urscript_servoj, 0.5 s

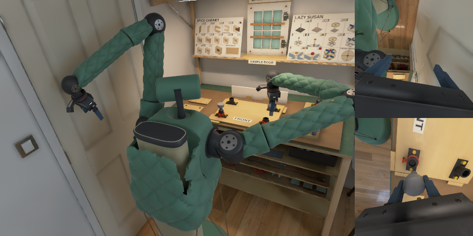R joints 123 57 -117 119 -75 83 -56, 659 -285 163, 0 -1 -100, 92 40 0, 48. L joints 157 -3 24 135 20 84 13, -119 424 426, 32 12 -94, 6 99 15, 110. Torso joints 575. Base. Camera -765 -585 991, 69 51 -51, 52 -84 -14
servoj([2.1482, 0.9928, -2.0445, 2.0755, -1.3043, 1.4492, -0.9851]) # right
rq_move(143) # right
servoj([2.7441, -0.0548, 0.4243, 2.3499, 0.3545, 1.4587, 0.2231]) # left
rq_move(0) # left
set_torso([0.575])
set_base([0.000, 0.000, 0.0000])

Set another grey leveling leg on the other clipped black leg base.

servoj([2.1270, 0.9595, -2.0379, 2.1045, -1.3063, 1.4170, -1.0072]) # right
rq_move(165) # right
servoj([2.7439, -0.0561, 0.4225, 2.3486, 0.3530, 1.4609, 0.2231]) # left
set_base([0.000, 0.000, 0.0001])
